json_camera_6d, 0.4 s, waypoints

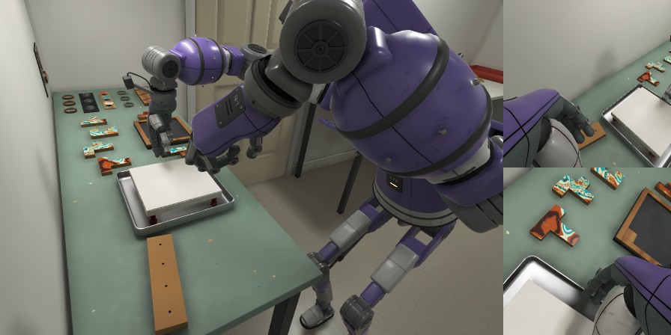R -236 -44 766, 19 98 8, -49 2 87, 65, tips 15 7 124, 24 87 125, 6 87 126, -10 40 66. L -30 -17 421, 7 46 88, 98 -21 3, 44, tips 15 -17 124, 24 -76 126, 6 -76 125, -10 -40 66. Base. Camera 481, 10 -84 -53
{"right": {"position": [-0.236, -0.044, 0.766], "rotation": [-0.850, 0.206, -0.485, -0.491, 0.025, 0.871], "gripper": 0.065, "thumb": [0.015, 0.007, 0.124], "index": [0.024, 0.087, 0.125], "middle": [0.006, 0.087, 0.126], "ring": [-0.010, 0.040, 0.066]}, "left": {"position": [-0.030, -0.017, 0.421], "rotation": [-0.197, -0.861, 0.469, 0.978, -0.207, 0.029], "gripper": 0.044, "thumb": [0.015, -0.017, 0.124], "index": [0.024, -0.076, 0.126], "middle": [0.006, -0.076, 0.125], "ring": [-0.010, -0.040, 0.066]}, "base": [0.000, 0.000, 0.000]}

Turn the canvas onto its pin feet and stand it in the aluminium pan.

{"right": {"position": [-0.247, -0.111, 0.758], "rotation": [-0.850, 0.207, -0.485, -0.491, 0.024, 0.871], "gripper": 0.065, "thumb": [0.015, 0.007, 0.124], "index": [0.024, 0.087, 0.125], "middle": [0.006, 0.086, 0.125], "ring": [-0.010, 0.041, 0.065]}, "left": {"position": [-0.030, -0.017, 0.421], "rotation": [-0.197, -0.861, 0.469, 0.978, -0.208, 0.029], "gripper": 0.044, "thumb": [0.015, -0.017, 0.124], "index": [0.024, -0.076, 0.125], "middle": [0.006, -0.077, 0.126], "ring": [-0.010, -0.040, 0.066]}, "base": [0.000, 0.000, 0.000]}
